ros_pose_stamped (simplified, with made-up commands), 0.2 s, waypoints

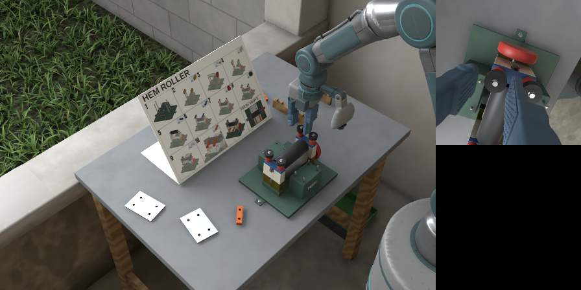R 519 -15 163, 0 0 -100, -99 -15 0, 35. Base. Camera -177 817 1189, 56 -42 -72, -62 -78 -3
pose: {position: {x: 0.5194, y: -0.0150, z: 0.1629}, orientation: {x: -0.758, y: 0.652, z: -0.002, w: 0.002}}
gripper: {position: 0.0346}
base: {forward: 0.0000, left: 0.0000, turn_left: 0.000}

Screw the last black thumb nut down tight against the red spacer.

pose: {position: {x: 0.5233, y: -0.0229, z: 0.1599}, orientation: {x: -0.904, y: 0.428, z: -0.001, w: 0.001}}
base: {forward: -0.0001, left: -0.0001, turn_left: 0.000}
